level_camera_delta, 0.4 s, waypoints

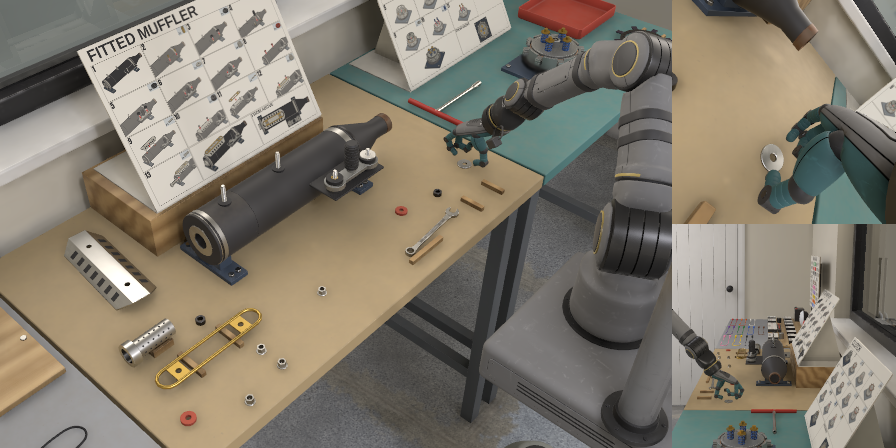R 266 1000 1347, 0 100 0, -73 0 68, 26, tips 13 13 91, 13 66 92, 5 37 62. Base. Camera 1828, 0 66 75, 100 0 0

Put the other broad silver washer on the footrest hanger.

R500510500500500500497t500503500i500497500m500500500 B500500500
